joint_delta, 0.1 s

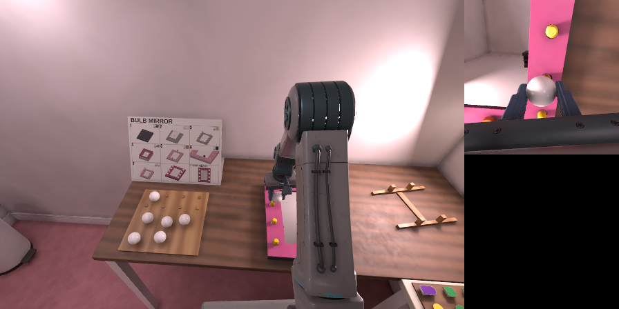R joints -1 37 -7 112 9 31 -17, 531 -39 89, 0 1 -100, -8 100 1, 40. Torso joints 524. Base. Camera 7 148 782, 75 -2 -67, -2 -100 0

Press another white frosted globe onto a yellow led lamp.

R564496498493490510444490 B500500500
